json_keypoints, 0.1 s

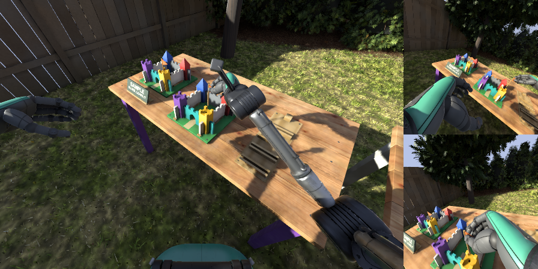R 614 -36 237, 51 57 -64, 83 -52 21, 0, tips 18 45 122, 22 57 122, 4 53 120, -12 67 122, -28 69 110. L 418 328 278, 15 -81 -57, -98 -17 -2, 63, tips 15 -8 125, 21 -86 126, 5 -85 125, -13 -86 122, -28 -88 109. Base. Head 0 41. Camera 147 1 550, 64 0 -77, 0 -100 0
{"right": {"points": [552.6, -103.5, 314.5, 606.0, -30.4, 235.1, 622.7, -40.7, 239.3], "thumb": [18.5, 44.8, 122.3], "index": [21.9, 57.3, 122.3], "middle": [4.4, 53.1, 119.7], "ring": [-12.4, 66.8, 121.7], "little": [-27.6, 68.5, 109.5]}, "left": {"points": [400.4, 425.1, 347.3, 377.8, 321.3, 277.8, 459.0, 335.6, 279.1], "thumb": [14.8, -8.0, 124.7], "index": [20.7, -85.6, 125.8], "middle": [4.5, -85.5, 125.3], "ring": [-12.5, -85.7, 121.9], "little": [-27.6, -87.8, 109.3]}, "base": [0.0, 0.0, 0.000], "head": [-0.001, 0.723]}

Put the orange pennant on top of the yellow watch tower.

{"right": {"points": [550.5, -94.8, 304.8, 604.9, -22.5, 225.3, 621.4, -33.1, 229.5], "thumb": [19.3, 67.8, 109.8], "index": [20.2, 45.4, 117.0], "middle": [5.0, 45.4, 115.2], "little": [-27.6, 68.4, 109.5]}, "left": {"points": [400.3, 424.7, 347.5, 377.8, 320.9, 278.0, 458.9, 335.1, 279.3], "thumb": [15.4, -7.6, 124.6], "middle": [4.6, -84.9, 125.2], "ring": [-12.6, -85.6, 121.9], "little": [-27.7, -88.3, 109.1]}, "base": [0.0, 0.1, 0.000]}
